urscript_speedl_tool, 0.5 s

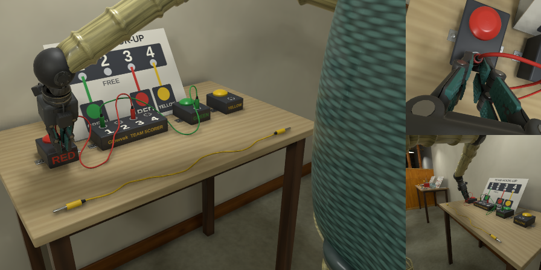R -373 441 888, -21 93 31, 80 -2 60, 12. Camera 513, -1 43 90, 100 1 0

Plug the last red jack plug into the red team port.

speedl(in_tool([0.000, 0.000, 0.001, 0.01, 0.00, 0.00]), a=5)
rq_move(174)
